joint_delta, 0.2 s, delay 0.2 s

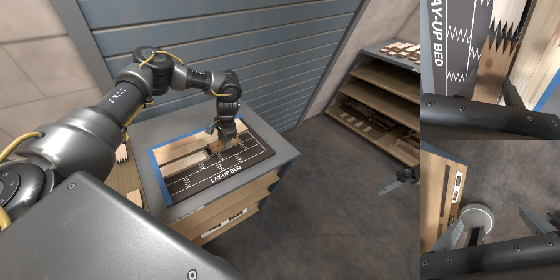R joints 119 42 -122 108 -73 17 152, 506 -330 231, 0 0 -100, 0 -100 0, 110. L joints 91 24 -110 81 -71 3 114, 580 220 73, 0 0 -100, 55 83 0, 47. Torso joints 804. Base. Head 29 49. Camera 119 38 648, 58 32 -75, 48 -88 0

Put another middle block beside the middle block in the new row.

L475499495482518486490486 B500500500
